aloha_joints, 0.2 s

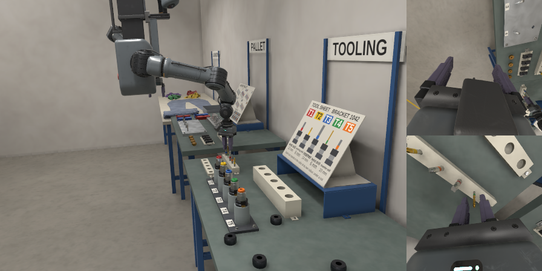R joints 77 12 -111 79 -64 -8 109, 465 -52 913, 0 0 -100, -75 66 0, 27. L joints 45 142 -75 131 -56 16 154, 100 581 1164, 0 0 -100, 91 -41 0, 94. Torso joints 569. Base. Camera 59 -1796 1446, 15 96 -25, 98 -16 -5
[0.786, 2.484, -1.310, 2.279, -0.971, 0.272, 2.680, 1.00, 1.347, 0.208, -1.942, 1.384, -1.120, -0.140, 1.906, 0.28, 0.569, 0.000, 0.000, 0.000]

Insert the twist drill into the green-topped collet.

[0.786, 2.484, -1.310, 2.279, -0.971, 0.272, 2.680, 1.00, 1.347, 0.208, -1.942, 1.384, -1.120, -0.140, 1.906, 0.00, 0.569, 0.000, 0.000, 0.000]
